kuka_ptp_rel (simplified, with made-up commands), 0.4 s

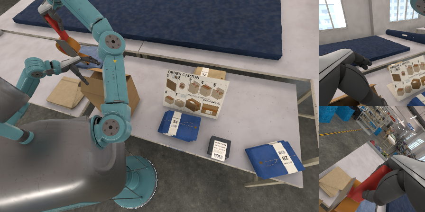R joints 110 11 -61 50 97 -81 -19, 564 -24 1447, 11 13 -99, 46 87 16, 16, tips 14 32 124, 19 62 125, 4 64 125. L joints 68 14 -52 111 62 -69 59, 393 -115 1291, -23 -59 -77, -82 55 -17, 96, tips 15 12 123, 21 -106 124, 4 -106 125. Torso joints 459. Base. Camera -200 -403 1850, 50 0 -87, -19 -98 -11

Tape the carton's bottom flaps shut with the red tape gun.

R: PTP_REL {A1 -8.71, A2 -6.76, A3 -2.71, A4 -0.68, A5 -6.59, A6 11.32, A7 1.99}
R: GRIP(1.0)
L: PTP_REL {A1 -4.96, A2 -5.81, A3 -3.62, A4 -13.58, A5 -2.62, A6 7.98, A7 -4.49}
